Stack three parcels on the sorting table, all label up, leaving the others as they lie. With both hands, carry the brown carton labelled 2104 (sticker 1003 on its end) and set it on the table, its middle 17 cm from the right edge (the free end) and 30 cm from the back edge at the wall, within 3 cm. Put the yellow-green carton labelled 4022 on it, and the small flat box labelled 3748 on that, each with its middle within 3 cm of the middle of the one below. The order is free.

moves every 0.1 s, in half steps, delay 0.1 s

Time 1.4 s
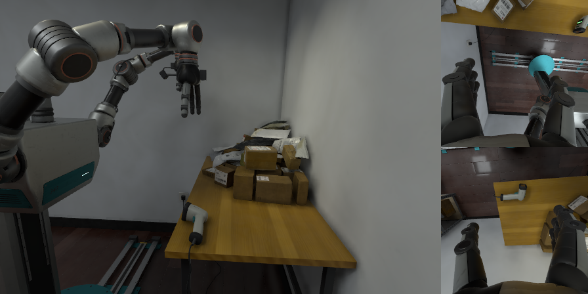C512 R471514436500600500504500600126t500425645i523574647m500574647r477574647e409480383 L443490562500600500496500400126t500576645i523426647m500426647r477426647e370473558

hold
B500503499
B500512497
B500525494
B501537491
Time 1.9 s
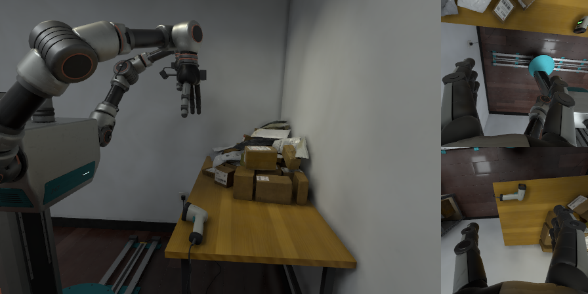C512 R471514439500600501505499600126t500425645i523574647m500574647r477574647e409480387 L445490565500600501495501400126t500576645i523426647m500426647r477426647e372473563

B501547489
B499554487
B499559485
B499562484
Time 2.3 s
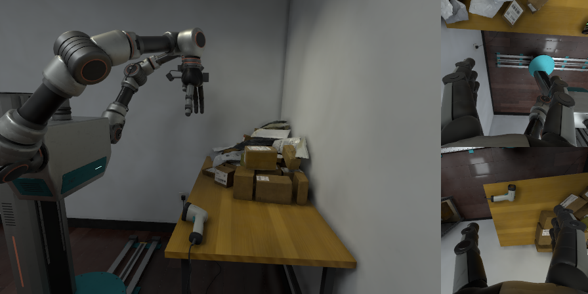C512 R472514458500600500509500600126t500425645i523574647m500574647r477574647e408480407 L450490585500600500491500400126t500576645i523426647m500426647r477426647e378473585

B497563484
B497560485
B497555486
B496548488
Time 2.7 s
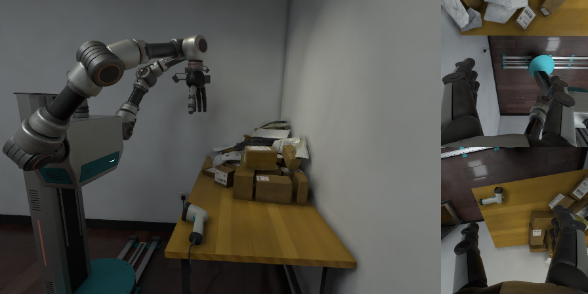C512 R473514479500600500514500599126t500425645i523574647m500574647r477574647e406480431 L457491607500600500487500401126t500576645i523426647m500426647r477426647e384473610

B497540490
B498529493
B498518495
hold
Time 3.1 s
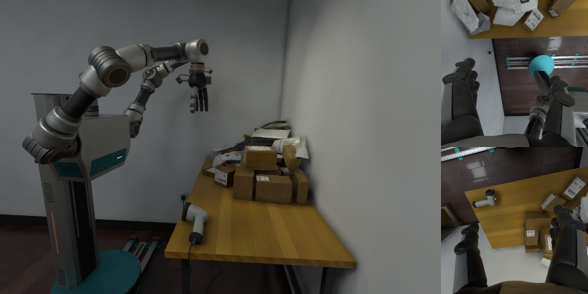C512 R473514490500600500516500599126t500425645i523574647m500574647r477574647e405480443 L461491618500600500484500401126t500576645i523426647m500426647r477426647e388473622

hold
hold
hold
hold
